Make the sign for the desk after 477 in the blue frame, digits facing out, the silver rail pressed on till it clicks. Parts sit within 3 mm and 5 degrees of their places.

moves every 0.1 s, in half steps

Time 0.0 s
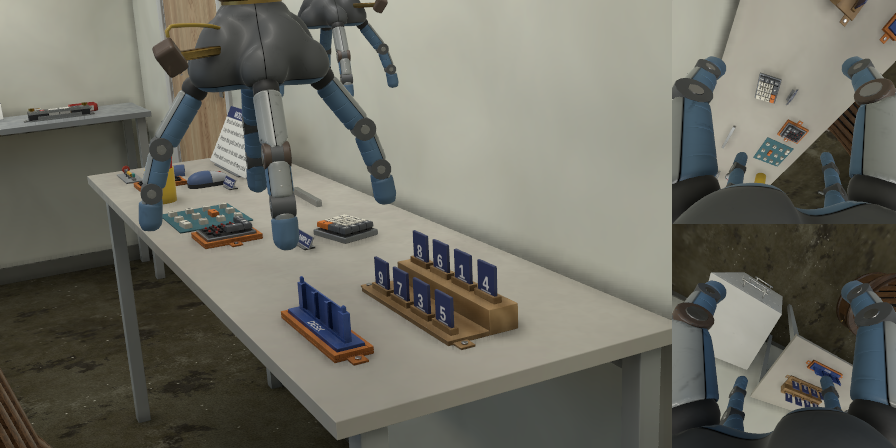C515 R481549453500600500481500598195t500390679i609500679m500609679r391500679e457474554 L497549678500600500519500402195t500610679i610500679m500390679r390500679e409487734

R496498502 L496498502
R496500502 L496502502
R496508502e500512500 L498510503e505510496
R499522502e500524500 L499522502e505522496
R499532502e500534500 L497534500e505532496
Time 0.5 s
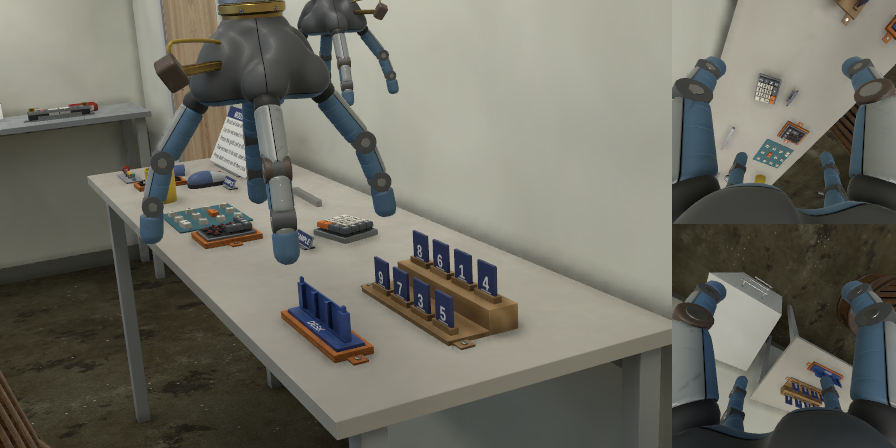C515 R481554453500600500481500598195t500390679i609500679m500609679r391500679e457476554 L497553678500600500519500402195t500610679i610500679m500390679r390500679e409490734

R499540502e498540499 L497542500e504538495
R496548502e498544499 L498548503e502542494
R496544502e498542499 L498546503e504540495
R498538503e500540500 L496540502e505538496
R498536503e500540500 L496536502e505538496
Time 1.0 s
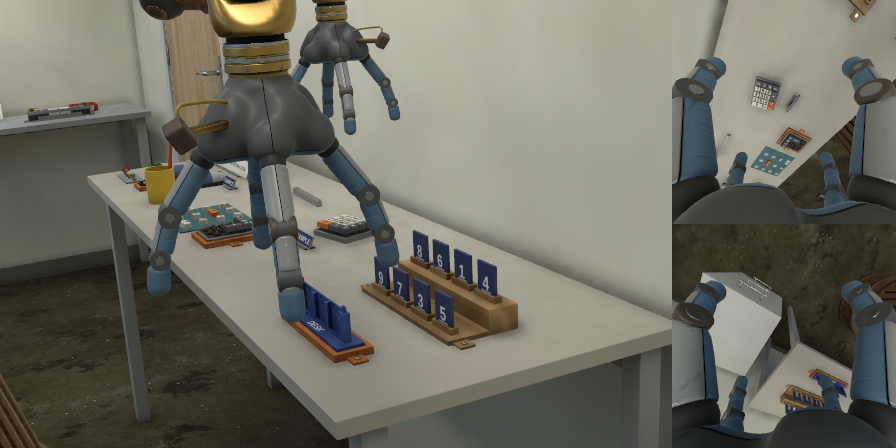C515 R481565453500600500481500598195t500390679i609500679m500609679r391500679e457488554 L497565678500600500519500402195t500610679i610500679m500390679r390500679e408501734

R496536502e500540500 L496538502e505538496
R497538500e501540498 L496540502e505538496
R499538502e501540498 L499540502e505538496
R499538502e500540500 L499538502e505538496
R496536502e500540500 L497538500e505538496
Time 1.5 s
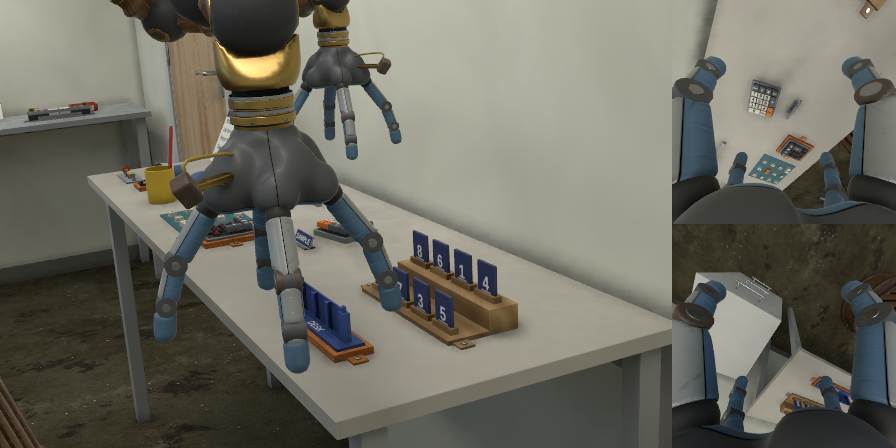C515 R481578453500600500481500598195t500390679i609500679m500609679r391500679e457500554 L497577678500600500519500402195t500610679i610500679m500390679r390500679e408513734

R496536502e500540500 L496536502e505538496
R498536503e500540500 L496536502e505538496
R499538502e500540500 L498540503e505538496
R497538500e501540498 L499540502e505538496
R497536500e500540500 L497536500e505538496
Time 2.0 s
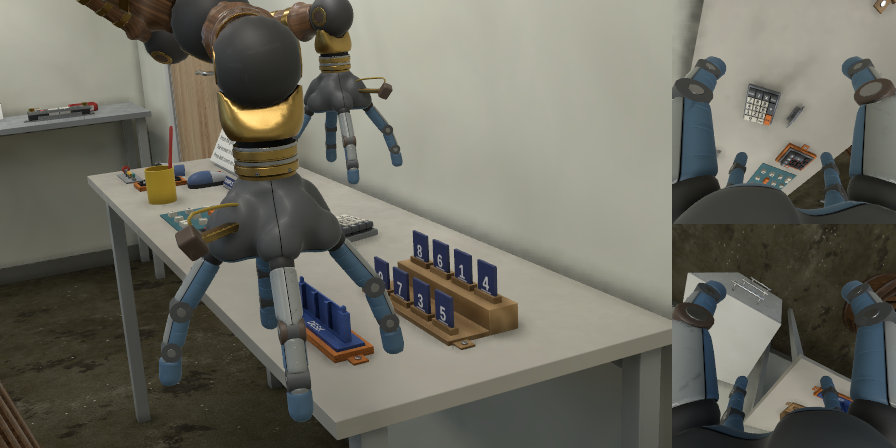C515 R481589453500600500481500598195t500390679i609500679m500609679r391500679e457511554 L497589678500600500519500402195t500610679i610500679m500390679r390500679e408524734

R498530503e502538501 L497530500e506534499
R498520503e502530501 L496522502e507528500
R497506500 L498510503
hold
hold
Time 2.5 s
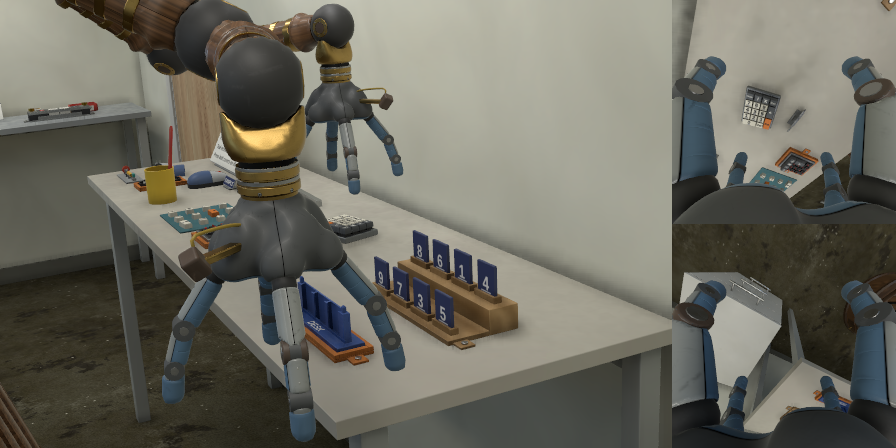C515 R481593453500600500481500598195t500390679i609500679m500609679r391500679e457517554 L497592678500600500519500402195t500610679i610500679m500390679r390500679e409530734

hold
hold
hold
Ri504500499r496500499
R498498503i514500494r486500494
Ri521500489r479500489
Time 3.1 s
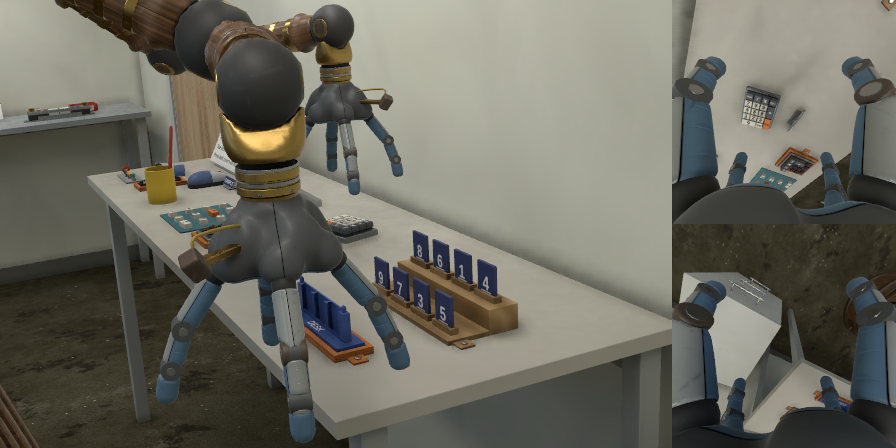C515 R481593453500600500481500598195t500390679i618500676m500609679r382500676e457517554 L497593678500600500519500402195t500610679i610500679m500390679r390500679e409530734

Ri523500486r477500486
Ri518500489r482500489
Ri512500492r488500492
Ri508500494r492500494
Ri507500495r493500495
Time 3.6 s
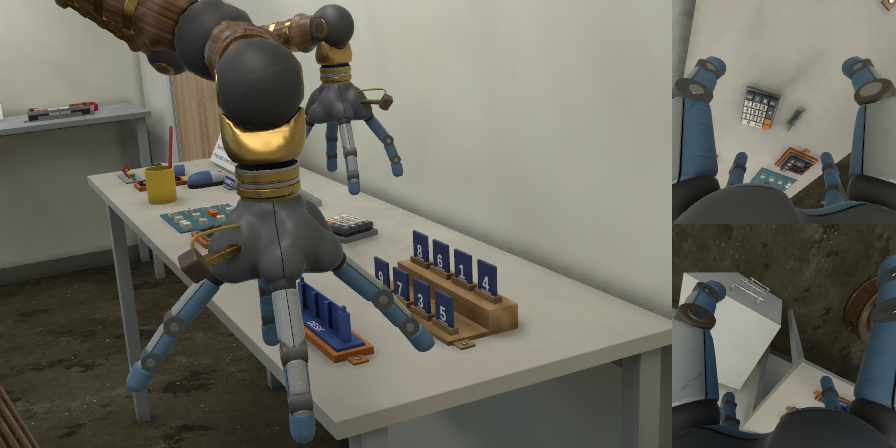C515 R481593453500600500481500598195t500390679i641500662m500609679r359500662e457517554 L497593678500600500519500402195t500610679i610500679m500390679r390500679e409530734

Rt500501500m500499500 Lt500499500i499500500m500501500r501500500
R503498510500504500500t500507500m500494500 L494498511500502500500t500493500i493500500m500507500r507500500
R509498522500510500500t500512500m500488500 L491498526500506500500t500488500i488500500m500512500r512500500
R523496543498518499500t500511500m500489500 L485496549498510499500t500489500i489500500m500511500r511500500
R534496564498526499500t500508500m500489500 L478496571498514499500t500492500i489500500m500511500r511500500e471496541
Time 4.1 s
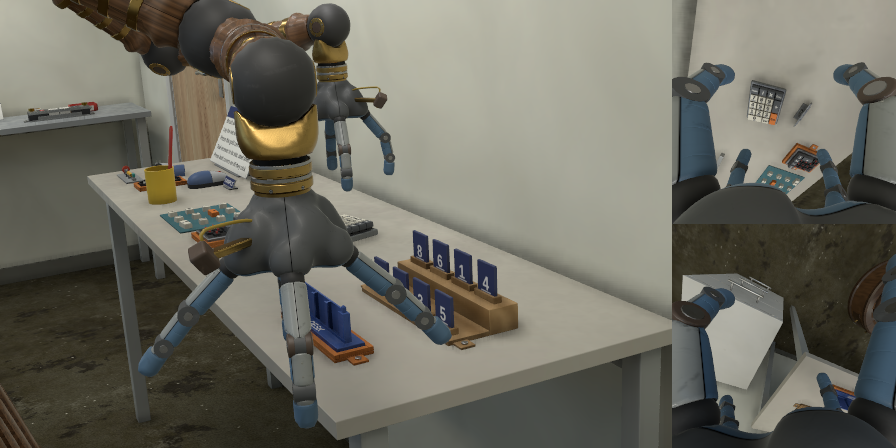C515 R484593458500600500489500599176t500402679i646500658m500598679r354500658e458516559 L495592683500600500514500401177t500598679i598500679m500402679r402500679e406531738

R542496577500528500500t500506500m500489500 L474496591500514500500t500495500i489500500m500511500r511500500e465492549
R547496584500528500500t500505500m500489500 L473494598500514500500t500495500i489500500m500511500r511500500e461492548
R549496585500528500500t500506500m500489500 L472494597500514500500t500494500i489500500m500511500r511500500e459492547
R547498586502528501500t500507500m500489500 L472494597500516500500t500493500i489500500m500511500r511500500e460490545
R547500586502526501500t500508500m500489500 L471496598502516501500t500492500i489500500m500511500r511500500e460488543
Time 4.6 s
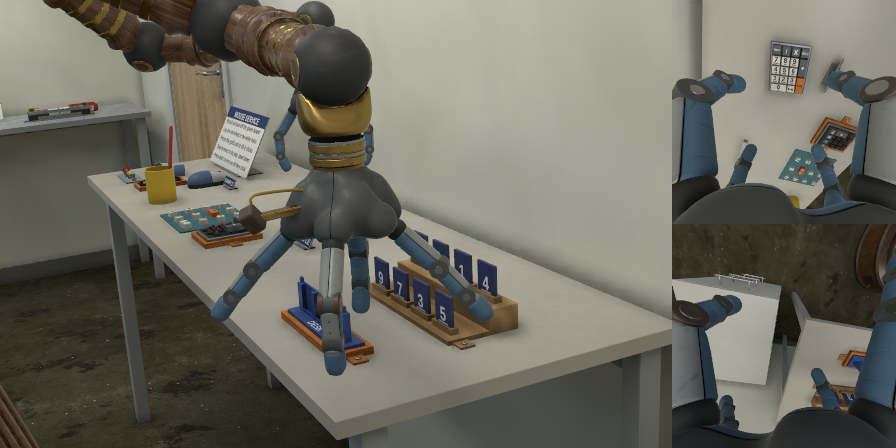C515 R499593483500600500520500598146t500414679i646500658m500579679r354500658e459513577 L487591712501600500498500400147t500587679i580500679m500420679r420500679e392529752

R551498584500526500500t500508500m500489500 L472496599502514501500t500491500i489500500m500511500r511500500e463484539
R550496583500528500500t500508500m500489500 L473494598500514500500t500491500i488500500m500512500r512500500e465482539
R549498585501528498500t500508500m500488500 L473494598500514500500t500491500i488500500m500512500r512500500e464482538
R549498585501528498500t500508500m500488500 L472494597500514500500t500491500i488500500m500512500r512500500e466482535
R549498585500528500500t500508500m500488500 L472494597502514501500t500491500i488500500m500512500r512500500e469480531
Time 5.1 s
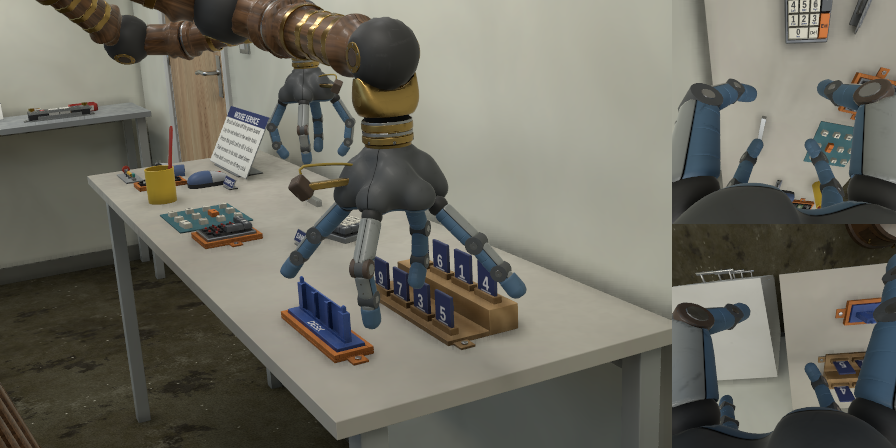C515 R513593507500600499546500589116t500427679i646500658m500562679r354500658e458508593 L480590740501600500483500401114t500572679i562500679m500438679r438500679e379525764

R547498584500526500500t500509500m500487500 L472494597502514501500t500489500i488500500m500512500r512500500e471480528
R548498582500526500500t500511500m500487500 L473494595500516500500t500488500i487500500m500513500r513500500e472480527
R550498583501528498500t500512500m500487500 L473494595500516500500t500488500i487500500m500513500r513500500e473478525
R548500582503528500500t500512500m500487500 L473494595500514500500t500487500i487500500m500513500r513500500e476476525
R548498582501528498500t500513499m500487499 L474494591500514500500t500487500i487500500m500513500r513500500e481478521
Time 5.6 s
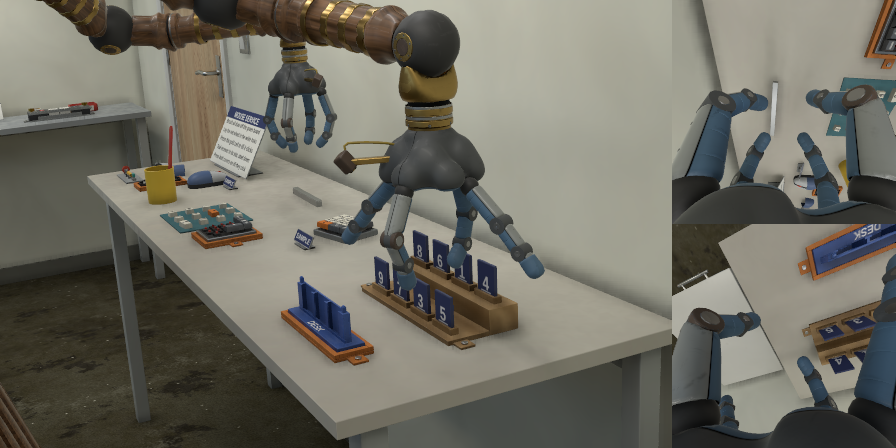C515 R526593529500600500566501575082t500442679i646500658m500544679r354500658e456503604 L474589765500600499470499405080t500555679i544500679m500456679r455500679e369520772

R550498583500528500500t500513499m500486499 L476494585502514501500t500487500i493500500m500506500r507500500e484478518
R550500583500528500500t500513500m500487500 L479494564503512500500t500487499i494500499m500506499r506500499e490482513
R549502580501528498500t500512500m500488500 L486494542501510498500t500487500i496500500m500504500r504500500e497488508
R548504579501528498500t500512500m500493500 L493496520t500494498i487500496m500513496r513500496
R546508578501526498500t500512500m500494500 Lt500501500i499500500m500501500r501500500
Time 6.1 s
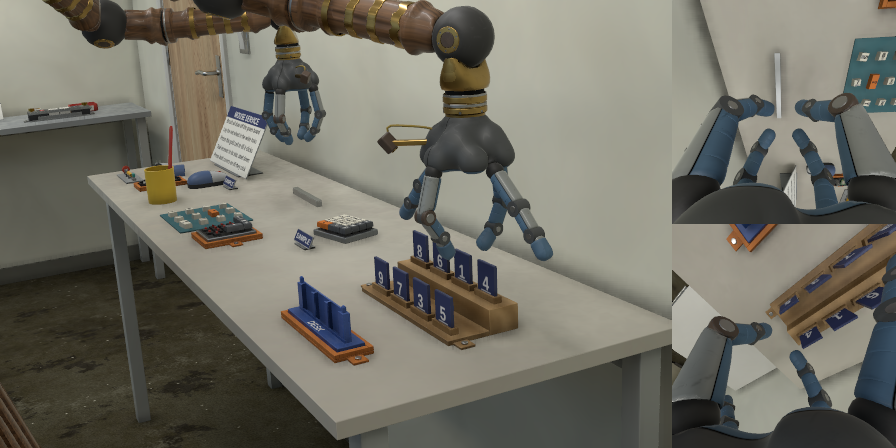C515 R542593555499600499586501551041t500465679i646500658m500526679r354500658e455499608 L469589781500600499460499408046t500536678i530500677m500470678r470500677e364516776

R539512565501522498500t500512500m500496500 L500498497502500501500t500496499i495500498m500505498r505500498
R530518550501518498500t500507500m500497499 Lt500483493i481500490m500519490r519500490
R517526531501510498500t500511494i497500503m500481490r503500503 Lt500499500i503500501m500497501r497500501
R506534512t500503500i501500500m500499500r499500500 Lt500504503
R500536503t500506497i499500501m500492496r501500501 L497496498
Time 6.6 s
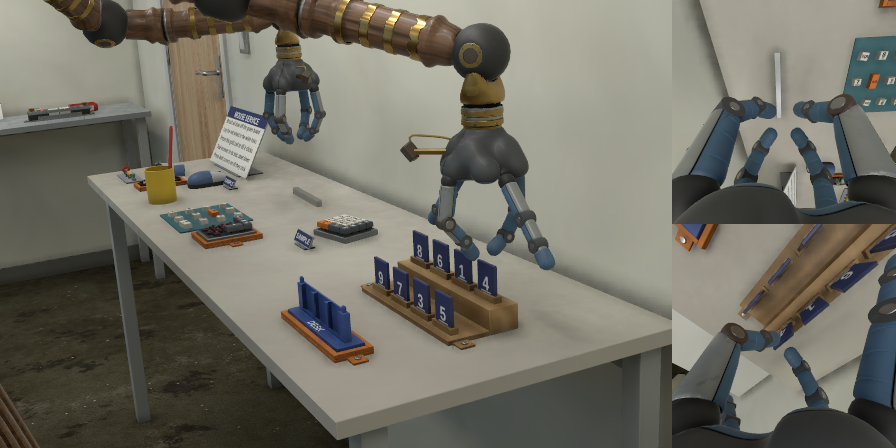C515 R548600565499600499591501541015t500479676i645500658m500514675r355500658e456500606 L470589781500600500460500408041t500532678i528500677m500471677r472500677e365516776

R498532499t500515492i497500503m500480487r503500503
R498520496t500499502i501500499m500506503r499500499
R497508498t500500501i501500499m500499500r499500499
Rt500490507i503500497m500520510r497500497
Rt500495503m500511505
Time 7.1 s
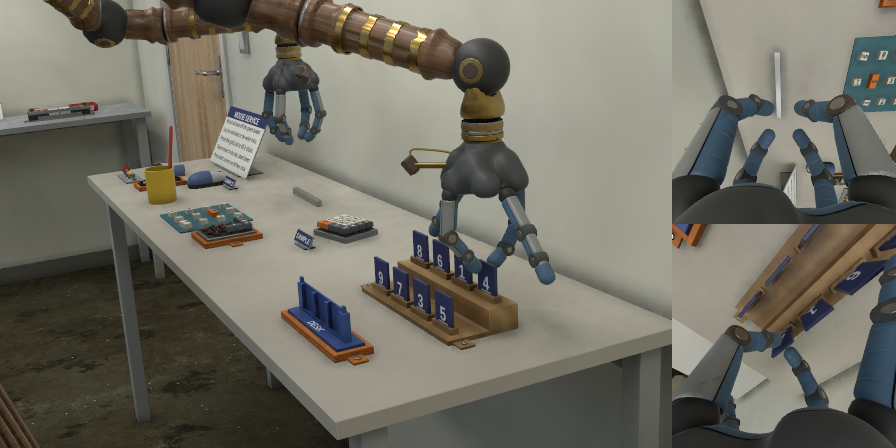C515 R548605565500600499591500541018t500480678i645500658m500517677r355500658e456502604 L469589781500600500460500408048t500534679i533500679m500466679r467500679e365516776

hold
hold
L498496496
R496496495 L496494495
hold
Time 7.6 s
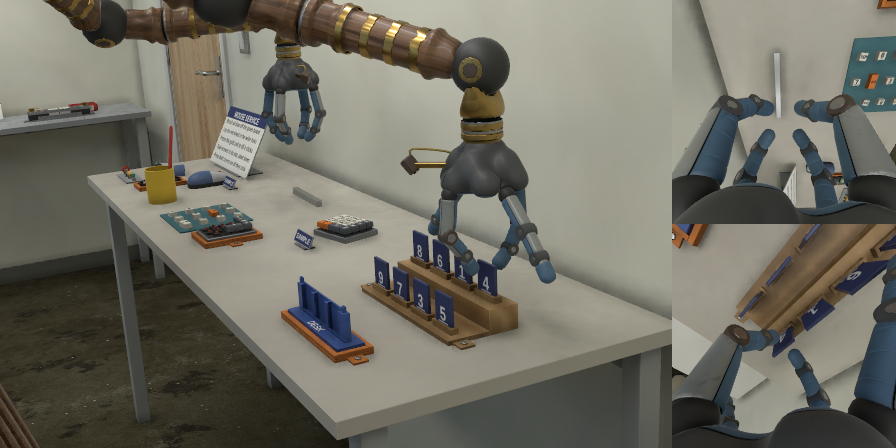C515 R548604565500600499591500542025t500477679i646500657m500522679r354500657e456502604 L469588781500600500460500408048t500534679i533500679m500466679r467500679e364516776

hold
Rt500501500m500499500 L498498496
R498498496t500505500m500495500
R499496494t500505500
Rt500506500m500494500
R498500499t500506500m500494500
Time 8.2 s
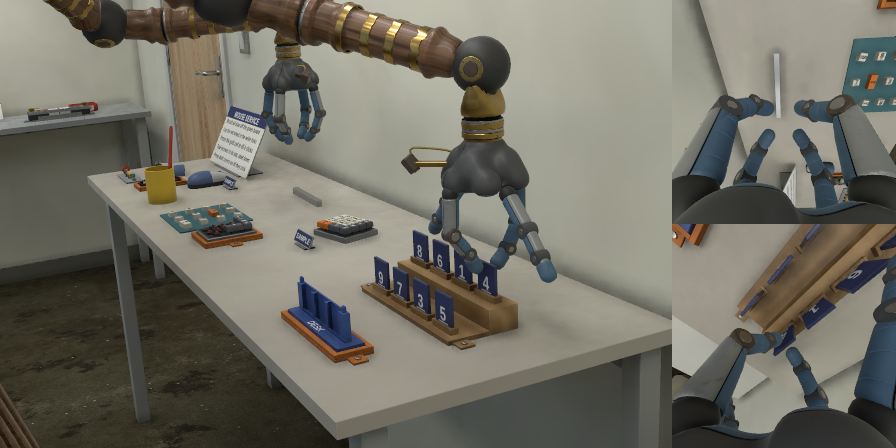C515 R548604565500600499591500542014t500484679i646500657m500517679r354500657e456502604 L469588781500600500460500408048t500534679i533500679m500466679r467500679e364516776

Rt500506500m500494500
Rt500506499m500494499
Rt500506499m500494499
R497496498t500505500m500494500
R497482498t500503498i499500501m500494496r501500501
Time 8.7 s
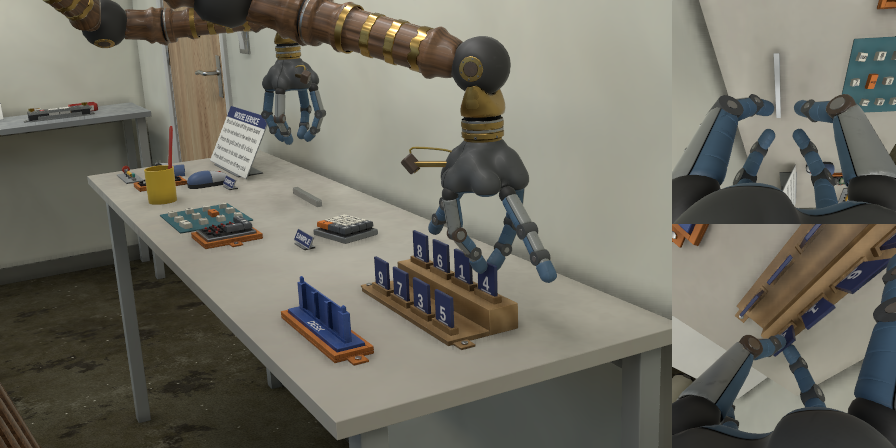C515 R548604565500600499591500542002t500490680i646500657m500512680r354500657e456502604 L469588781500600500460500408048t500534679i533500679m500466679r467500679e364516776

R496468499t500509494i494500505m500485490r506500505
R483460499t500515489i493500506m500477483r507500506
R466460502i492500506r508500506e488494536
R443468509t500515490i492500506m500477485r508500506
R422480511i492500506r508500506
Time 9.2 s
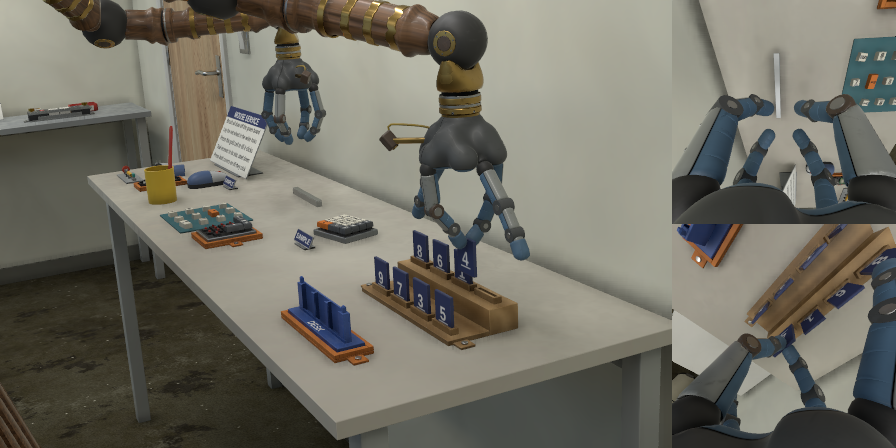C515 R539594566501600500591499542000t500491678i636500666m500510678r364500666e451499615 L469588781500600500460500408048t500534679i533500679m500466679r467500679e364516776

R405488513i492500505r508500505
R396492514500502503500i492500505r508500505
R395492513i492500505r508500505e443510565
R395492513i492500505r508500505e441510561
R393492514i491500505r509500505e438508558
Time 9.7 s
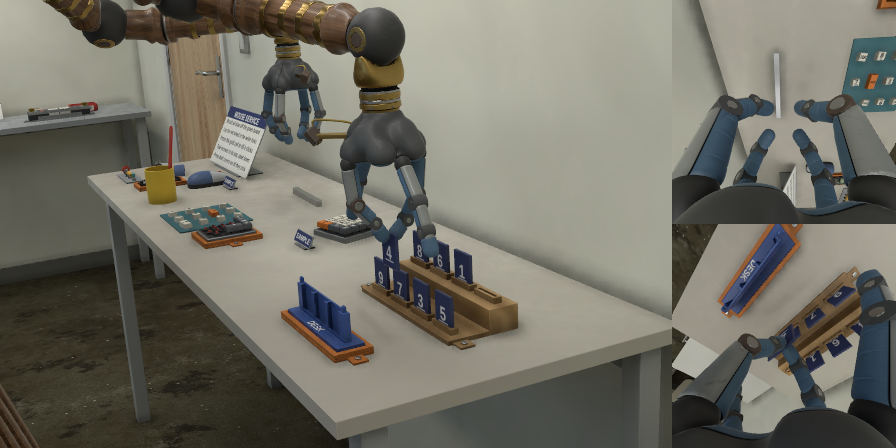C515 R513592570501600500591499541000t500491678i625500673m500510678r375500673e435500637 L469588781500600500460500408048t500534679i533500679m500466679r467500679e364516776

R393492514e438506556
R395494513e438504551
R399496514i496500501r504500501e440502545
R416504511e446508534
R436516509e460510523
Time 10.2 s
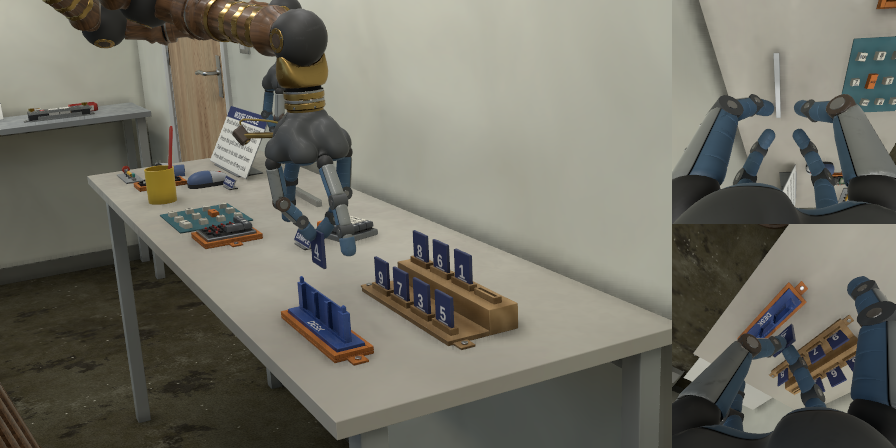C515 R484591575501600500591499541000t500491678i615500677m500510678r385500677e417502651 L469588781500600500460500408048t500534679i533500679m500466679r467500679e365516776

R463526502
R487526500
R497516498
hold
hold
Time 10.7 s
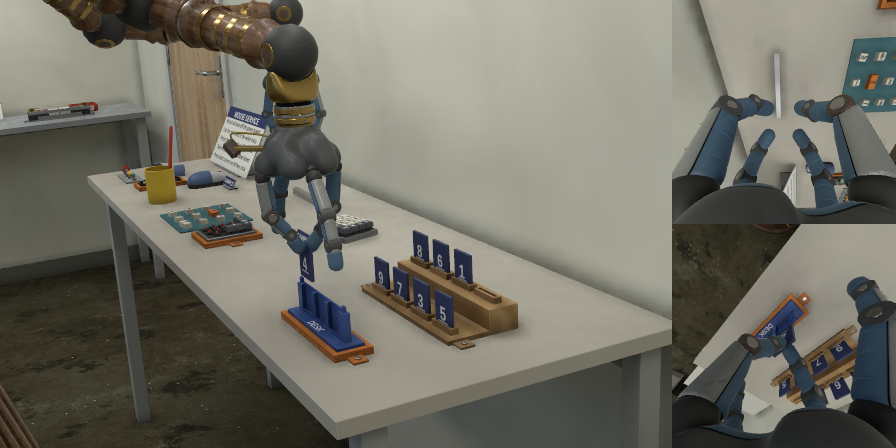C515 R481596575500600500591500541000t500491678i615500677m500510678r385500677e414504652 L469588781500600500460500408048t500534679i533500679m500466679r467500679e365516776

hold
R498502499
R500508497
R500510497
R498510496
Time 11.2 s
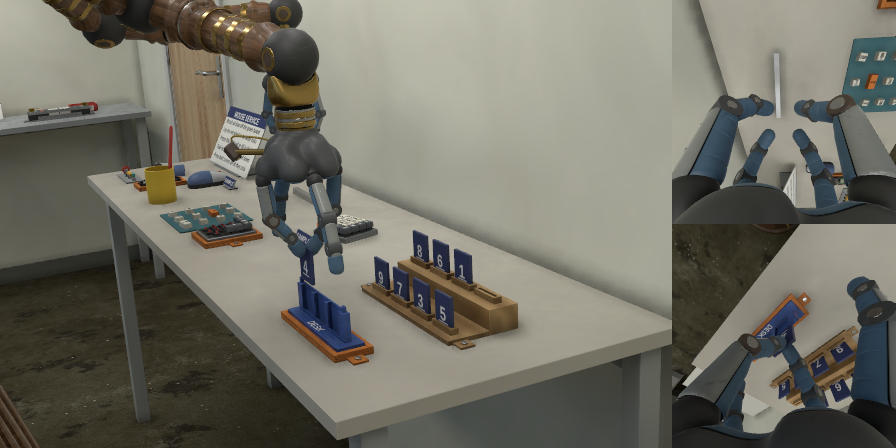C515 R482597576499600500591501541000t500491678i615500677m500510678r385500677e414504651 L469588781500600500460500408048t500534679i533500679m500466679r467500679e365516776

R498510496
R498510496
R500508497
R500508497
R498510499
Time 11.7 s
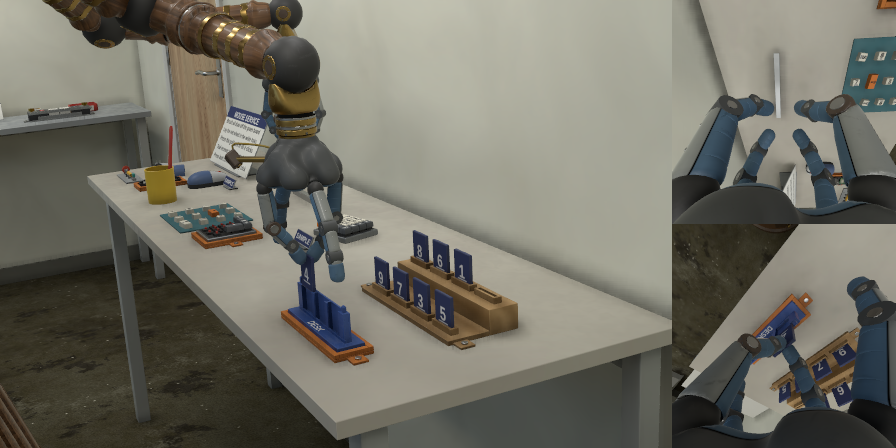C515 R482600575499600500591501541000t500491678i615500677m500510678r385500677e415505651 L469588781500600500460500408048t500534679i533500679m500466679r467500679e365516776

R498510499
R498510499
R498510499
R498510499
R497508498
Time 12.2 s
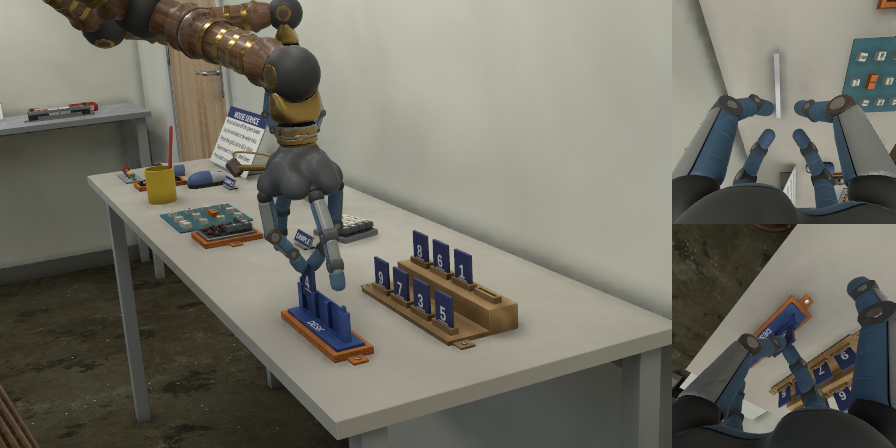C515 R482603575499600500591501541000t500491678i615500677m500510678r385500677e415507650 L469588781500600500460500408048t500534679i533500679m500466679r467500679e365516776

R498508496e495512496
R500510497
R498510499
R498510499
R498510499
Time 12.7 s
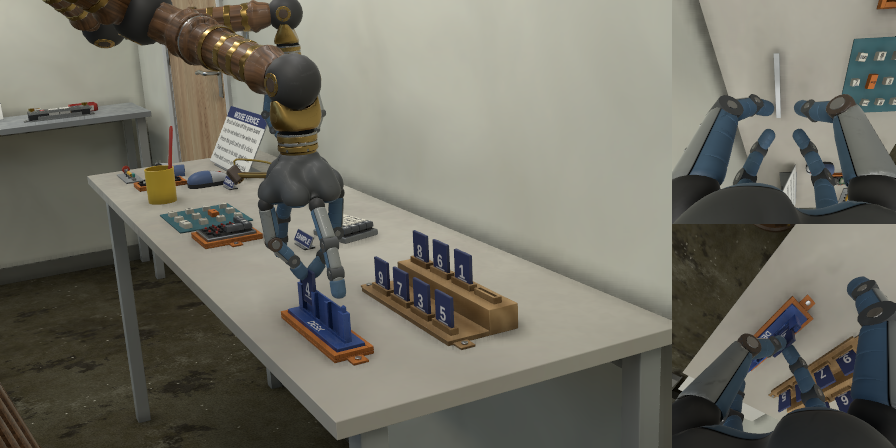C515 R482606575499600500591501541000t500491678i615500677m500510678r385500677e414509649 L469588781500600500460500408048t500534679i533500679m500466679r467500679e365516776

R497510498
R497510498
R500510497
R500510497
R498510499
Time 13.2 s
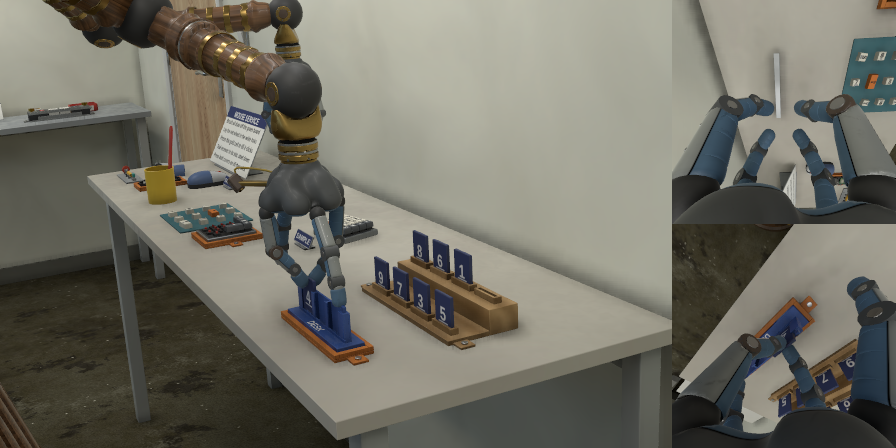C515 R482609575499600500591501541000t500491678i615500677m500510678r385500677e414510649 L469588781500600500460500408048t500534679i533500679m500466679r467500679e365516776

R498508499
R497504498
hold
hold
Rt500515491m500479486
R500498497t500507496m500489494
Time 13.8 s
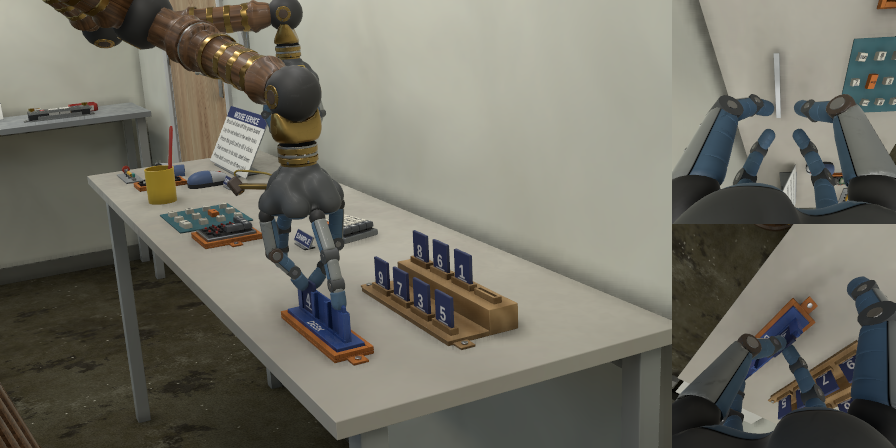C515 R482610575500600500591500541000t500491678i615500677m500510678r385500677e414511648 L469588781500600500460500408048t500534679i533500679m500466679r467500679e365516776

Rt500499500m500499500
R498496499m500501500
R498492499t500499499m500502499
R498482499t500499499m500502499
R501470498t500497500i502500499m500503500r498500499
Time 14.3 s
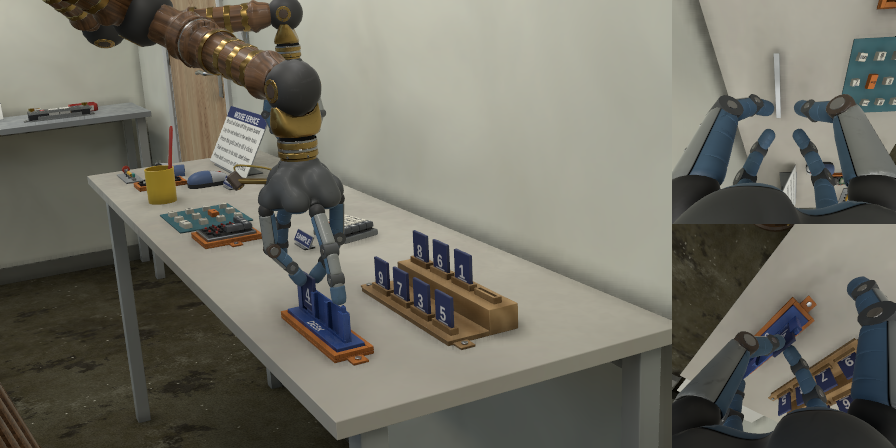C515 R482607575500600500591500541005t500488678i615500677m500512678r385500677e414509649 L469588781500600500460500408048t500534679i533500679m500466679r467500679e365516776

R512464501t500491500i514500493m500509500r486500493
R527468508t500491501i521500489m500509501r479500489e510488500
R553480516i517500490r483500490e520494490
R579492522i515500489r485500489
R591498526t500499500i511500491r489500491
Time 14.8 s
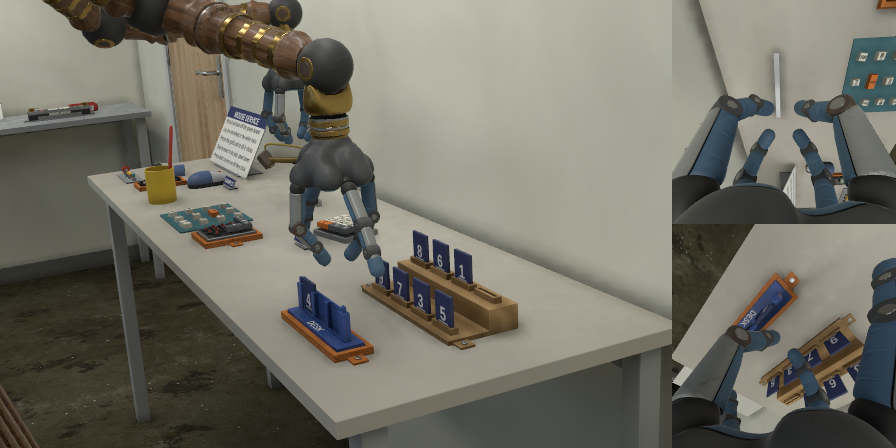C515 R494602579499600500591501541023t500479679i637500665m500521679r363500665e420506647 L469588781500600500460500408048t500534679i533500679m500466679r467500679e365516776

R594502529t500499500m500501500
R588506527i504500496r496500496
R575512524i502500498r498500498e535506467
R551526516
R528536509
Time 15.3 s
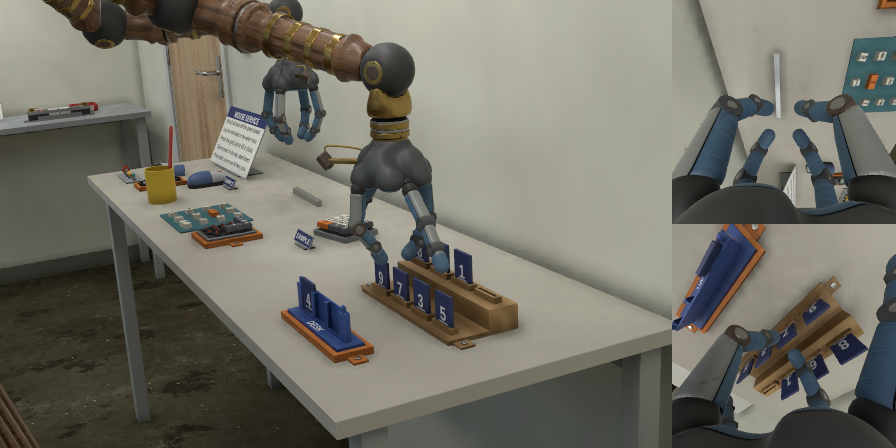C515 R517607587498600499591502541025t500478679i645500658m500522679r355500657e431505638 L469588781500600500460500408048t500534679i533500679m500466679r467500679e364516776

R512538501
R501532498
R497518498
hold
hold
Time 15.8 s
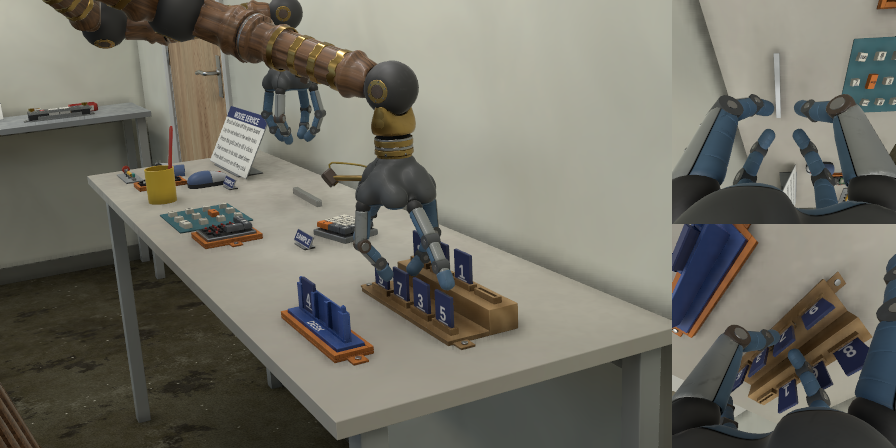C515 R517612587499600500591501541025t500478679i646500657m500522679r354500657e432508636 L469588781500600500460500408048t500534679i533500679m500466679r467500679e364516776

hold
hold
R500500497
Rt500503500m500497500
R498498496501498498500t500505500m500495500
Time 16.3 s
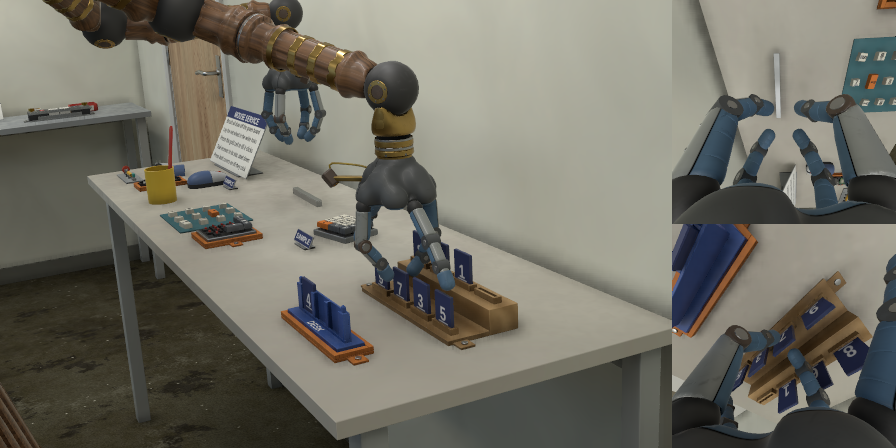C515 R518612587500600500591500541022t500480679i646500657m500521679r354500657e432508636 L469588781500600500460500408048t500534679i533500679m500466679r467500679e364516776

Rt500505500m500494500
Rt500505500m500494500
R500500497t500505500m500494500
Rt500506500m500494500
Rt500506499m500493499
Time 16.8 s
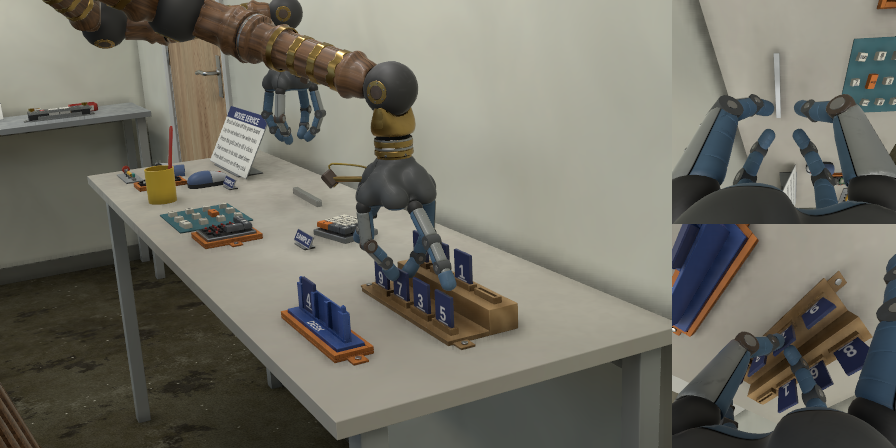C515 R518612587500600500591500542005t500488679i646500657m500512680r354500657e432508636 L469588781500600500460500408048t500534679i533500679m500466679r467500679e364516776

Rt500506500m500493499
R497496498t500501499m500497498
R497484498t500506495i498500502m500489493r502500502
R497470498t500512491i495500504m500481487r505500504
R487458490t500517490i492500506m500476484r508500506
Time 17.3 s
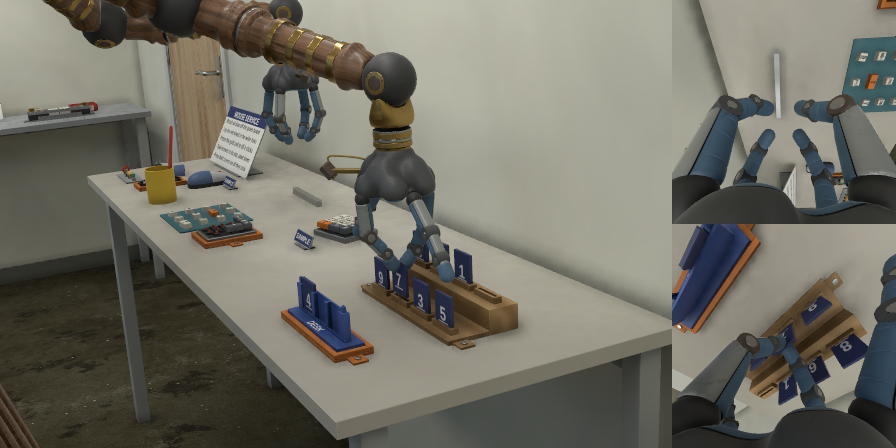C515 R517608587500600500591500542000t500490678i642500660m500509678r358500660e432506637 L469588781500600500460500408048t500534679i533500679m500466679r467500679e364516776

R475452481t500516491i492500506m500477485r508500506
R455452466i492500506r508500506e484492518
R436460452i492500505r508500505e481496518
R426464441i492500505r508500505e482496517
R424466442i492500505r508500505e485498513
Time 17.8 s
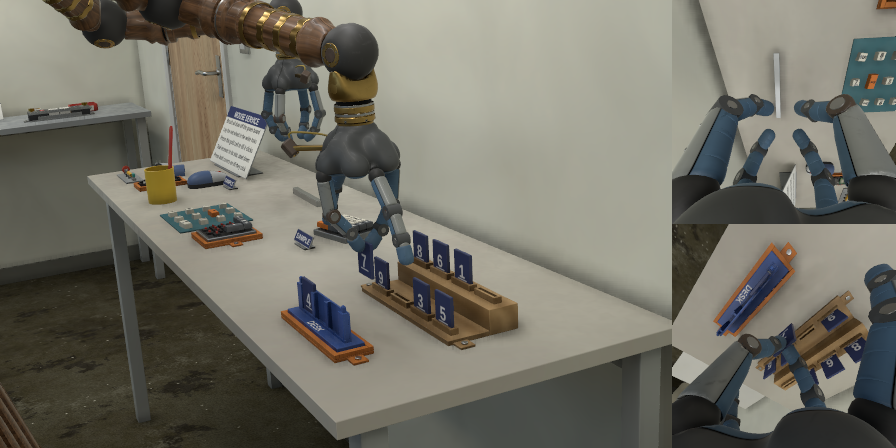C515 R502596575501600500591499542000t500491678i630500669m500510679r370500669e427503643 L469588781500600500460500408048t500534679i533500679m500466679r467500679e364516776

R424472442
R430482447i494500504r506500504
R444496458i494500504r506500504
R463512469i493500504r507500504
R481524483i493500504r507500504
